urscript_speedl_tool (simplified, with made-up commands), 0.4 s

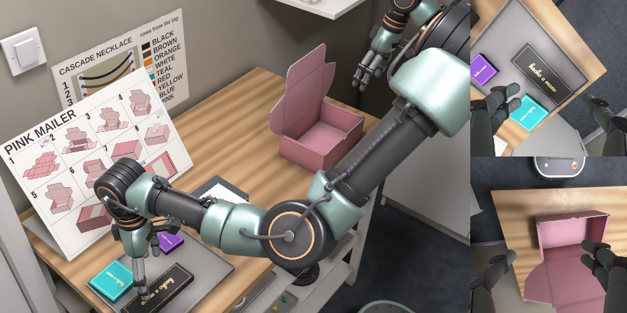R 348 716 1147, -23 97 0, -64 -15 -75, 92, tips 0 -55 146, 12 53 147, -12 54 147. L -184 817 605, 6 100 -1, 4 -2 -100, 86, tips 0 56 146, 12 -48 147, -12 -47 147. Base. Camera 927, -1 65 76, 100 1 0

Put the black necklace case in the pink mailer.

right: speedl(in_tool([0.000, 0.000, 0.000, 0.00, 0.00, 0.00]), a=5)
right: rq_move(100)
right: set_thumb([0.000, 0.018, 0.001])
right: set_index([0.000, -0.021, 0.000])
right: set_middle([0.000, -0.021, 0.000])
left: speedl(in_tool([0.018, -0.020, 0.064, 0.04, -0.07, -1.14]), a=5)
left: rq_move(113)
left: set_thumb([0.000, -0.020, 0.000])
left: set_index([0.000, 0.000, -0.003])
left: set_middle([0.000, -0.005, 0.000])
set_base([0.000, 0.000, 0.000])
